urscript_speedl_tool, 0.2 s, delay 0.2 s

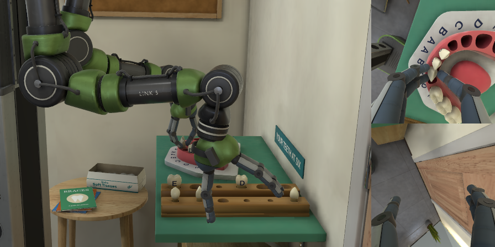R 121 412 923, 49 87 -11, 85 -50 -18, 126, tips 0 -75 146, 12 74 147, -12 74 147. L 3 511 1620, 1 100 1, 91 -1 41, 14, tips 0 16 145, 12 -15 146, -12 -14 147. Base. Camera 581, 1 27 96, 100 -2 0

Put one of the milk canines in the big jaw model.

speedl(in_tool([0.000, 0.000, 0.000, 0.00, 0.00, 0.00]), a=5) # right
rq_move(0) # right
set_thumb([0.000, 0.000, 0.000]) # right
set_index([0.000, 0.000, 0.000]) # right
set_middle([0.000, 0.000, 0.000]) # right
speedl(in_tool([-0.053, 0.058, -0.096, -0.02, -0.01, 0.40]), a=5) # left
rq_move(203) # left
set_thumb([0.000, 0.020, 0.000]) # left
set_index([0.000, -0.016, 0.000]) # left
set_middle([0.000, -0.018, 0.000]) # left
set_base([0.000, 0.000, 0.00])
